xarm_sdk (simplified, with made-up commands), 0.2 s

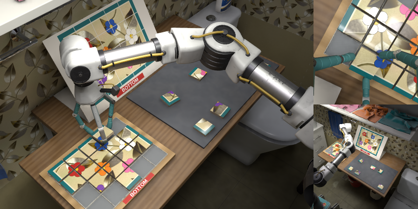R 686 -44 38, -17 2 -98, 11 99 0, 54, tips 0 -30 199, 31 18 199, -30 18 199. Base. Camera 204 388 859, 36 -56 -74, -84 -55 1
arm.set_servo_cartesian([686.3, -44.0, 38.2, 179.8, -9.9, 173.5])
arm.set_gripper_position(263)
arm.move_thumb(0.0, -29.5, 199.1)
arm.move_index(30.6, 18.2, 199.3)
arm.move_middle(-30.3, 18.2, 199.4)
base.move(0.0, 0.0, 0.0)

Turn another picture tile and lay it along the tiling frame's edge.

arm.set_servo_cartesian([686.3, -44.7, 31.0, 179.8, -9.9, 173.6])
arm.set_gripper_position(190)
arm.move_thumb(0.0, -28.2, 199.3)
arm.move_index(24.7, 16.1, 198.4)
arm.move_middle(-24.2, 16.1, 198.4)
